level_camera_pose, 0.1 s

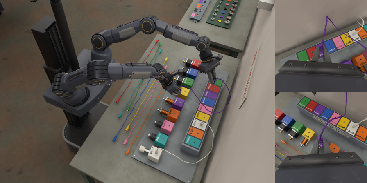R 230 1080 817, 57 82 8, 19 -4 -98, 14. L 432 1053 876, 37 82 -44, -81 5 -59, 14. Base. Camera 1262, 0 80 60, 100 0 0
R558770454557582508519496402014 L608763469537582456419505441014 B500500500

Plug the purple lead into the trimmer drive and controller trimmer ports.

R561777456561579509517498401000 L610771467539579453421502439000
